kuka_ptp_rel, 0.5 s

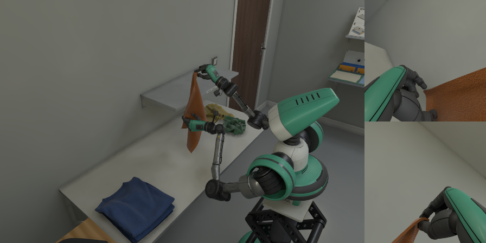R joints 81 14 -37 99 -13 -59 44, 626 -51 638, 97 5 -22, 22 1 98, 0, tips 15 38 125, 17 51 125, 7 45 63, -10 43 56, -22 42 51. L joints 53 10 -46 105 -33 -77 143, 633 20 383, 90 -43 0, -43 -90 0, 29, tips 15 -17 124, 15 -77 125, 6 -44 74, -10 -40 66, -22 -39 60. Torso joints 261. Base. Camera -196 1052 1170, 55 -65 -53, -77 -64 -2

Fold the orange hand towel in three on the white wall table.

L: GRIP(28.7)
